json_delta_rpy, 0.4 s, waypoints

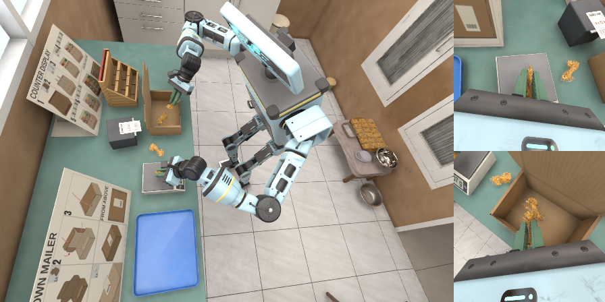R 480 -183 116, 51 30 -81, 52 -86 1, 9. L 642 137 78, 58 -41 -70, -58 -82 0, 12. Base. Camera 674 515 987, -34 -37 -87, -90 40 18

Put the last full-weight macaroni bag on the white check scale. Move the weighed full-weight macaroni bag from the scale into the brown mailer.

{"right": {"position": {"x": 34.0, "y": -33.8, "z": -38.8}, "rotation": {"roll": -0.1, "pitch": 0.2, "yaw": 0.3}, "grip": 0.07}, "left": {"position": {"x": 0.4, "y": -0.1, "z": -13.7}, "rotation": {"roll": -0.1, "pitch": 0.0, "yaw": 0.0}, "grip": 0.09}, "base": {"forward": 0.1, "left": 0.7, "turn_left": -0.1}}
